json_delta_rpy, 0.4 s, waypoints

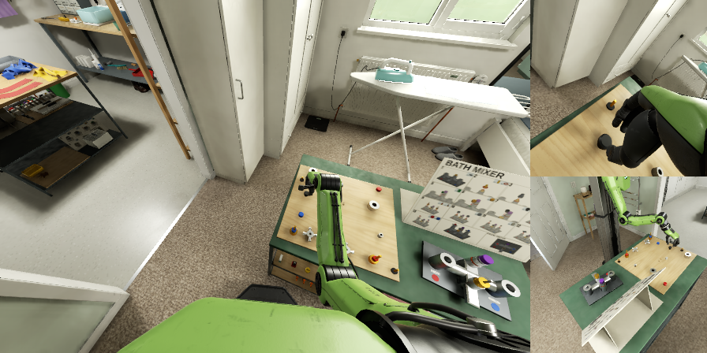R 575 -154 62, 0 0 -100, 100 0 0, 29, tips 15 27 123, 24 70 125, 6 70 124, -10 40 65. Base. Camera 124 7 734, 60 5 -80, 9 -100 0

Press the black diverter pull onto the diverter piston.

{"arm": {"position": {"x": 0.3, "y": 3.5, "z": -0.6}, "rotation": {"roll": 0.0, "pitch": -0.3, "yaw": 0.6}, "grip": 0.37, "thumb": {"thumb_x": -0.7, "thumb_y": -5.1, "thumb_z": 1.2}, "index": {"index_x": 0.0, "index_y": 2.0, "index_z": 0.1}, "middle": {"middle_x": 0.0, "middle_y": 2.8, "middle_z": 0.7}, "ring": {"ring_x": 0.0, "ring_y": 0.2, "ring_z": 0.6}}}
